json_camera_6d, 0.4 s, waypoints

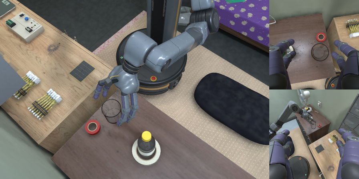R -307 -420 775, 36 92 14, -93 37 -6, 151, tips 22 -87 176, 22 87 176, -22 87 176, -22 -87 176. L -84 66 842, -39 75 54, -64 -64 42, 125, tips 22 73 176, 22 -72 176, -22 -73 176, -22 72 176. Camera 916, -4 -48 -88
{"right": {"position": [-0.307, -0.420, 0.775], "rotation": [0.109, 0.111, -0.988, -0.925, 0.374, -0.060], "gripper": 0.151, "thumb": [0.022, -0.087, 0.176], "index": [0.022, 0.087, 0.176], "middle": [-0.022, 0.087, 0.176], "ring": [-0.022, -0.087, 0.176]}, "left": {"position": [-0.084, 0.066, 0.842], "rotation": [-0.659, 0.183, -0.729, -0.644, -0.637, 0.423], "gripper": 0.125, "thumb": [0.022, 0.073, 0.176], "index": [0.022, -0.072, 0.176], "middle": [-0.022, -0.073, 0.176], "ring": [-0.022, 0.072, 0.176]}}

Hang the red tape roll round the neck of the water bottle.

{"right": {"position": [-0.308, -0.420, 0.775], "rotation": [0.108, 0.110, -0.988, -0.925, 0.376, -0.060], "gripper": 0.151, "thumb": [0.022, -0.087, 0.176], "index": [0.022, 0.087, 0.176], "middle": [-0.022, 0.087, 0.176], "ring": [-0.022, -0.087, 0.176]}, "left": {"position": [-0.178, 0.129, 0.901], "rotation": [-0.779, 0.204, -0.593, -0.519, -0.740, 0.427], "gripper": 0.126, "thumb": [0.022, 0.073, 0.176], "index": [0.022, -0.072, 0.176], "middle": [-0.022, -0.072, 0.177], "ring": [-0.022, 0.072, 0.176]}}
